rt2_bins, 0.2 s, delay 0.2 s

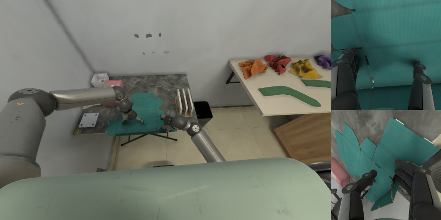R 468 -25 59, 44 30 -85, -70 -47 -53, 40, tips 0 -30 145, 23 28 147, 0 28 147, -23 29 147. L 513 201 18, 2 0 -100, -18 -98 0, 126, tips 0 75 145, 23 -73 147, 0 -74 147, -23 -74 146. Camera 121 -6 753, 55 -4 -84, -8 -100 0

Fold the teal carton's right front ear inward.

0 133 135 126 128 127 150 175 128 128 128 128 128 128 128 128 128 128 128 128 128 128 128 128 128 128 21 128 128 128 128 128 128 128 128 128 128 128 128
